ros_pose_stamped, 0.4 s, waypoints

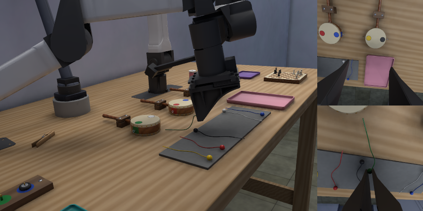R 389 82 41, 12 14 -98, -50 86 6, 8. L 274 308 169, -1 -2 -100, 1 100 -2, 75. Camera 742 -414 256, -66 69 -30, 73 68 -6
right_pose: {position: {x: 0.3893, y: 0.0815, z: 0.0407}, orientation: {x: -0.257, y: 0.962, z: 0.051, w: 0.075}}
right_gripper: {position: 0.0083}
left_pose: {position: {x: 0.2740, y: 0.3079, z: 0.1691}, orientation: {x: -0.007, y: -1.000, z: 0.012, w: 0.003}}
left_gripper: {position: 0.0750}

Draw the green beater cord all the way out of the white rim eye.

right_pose: {position: {x: 0.3763, y: 0.0420, z: 0.0413}, orientation: {x: -0.150, y: 0.988, z: 0.041, w: 0.005}}
right_gripper: {position: 0.0050}
left_pose: {position: {x: 0.2741, y: 0.3078, z: 0.1691}, orientation: {x: -0.006, y: -1.000, z: 0.010, w: 0.007}}
